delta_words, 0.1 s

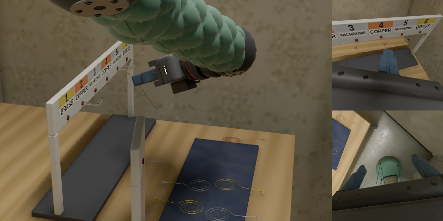R 418 246 1085, 0 100 0, 82 0 58, 110. L -46 367 1005, -76 43 48, 58 12 81, 0. Camera 543, 0 39 92, 100 -1 0

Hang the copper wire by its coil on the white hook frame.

R right 0 tipaway 0 L left 2 down 2 away 1 ccw 1
